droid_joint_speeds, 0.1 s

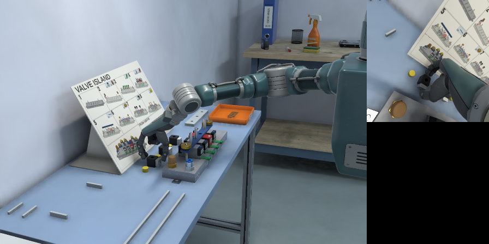R joints 72 40 -81 91 47 -62 54, 645 -108 34, 1 1 -100, 100 9 1, 51, tips 15 14 124, 24 80 126, 6 79 125, -10 40 66, -21 39 60. Torso joints 632. Base. Camera 51 859 556, 42 -84 -34, -89 -45 -1

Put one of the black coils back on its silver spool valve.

[-0.06, -0.02, -0.01, -0.03, -0.06, 0.05, 0.02, 0.57, 0.000, 0.000, 0.000, 0.000, 0.000, 0.000, 0.000, 0.000, 0.000, 0.000, 0.000, 0.000, 0.000, 0.000, 0.000, 0.000, 0.000, 0.000, 0.00]
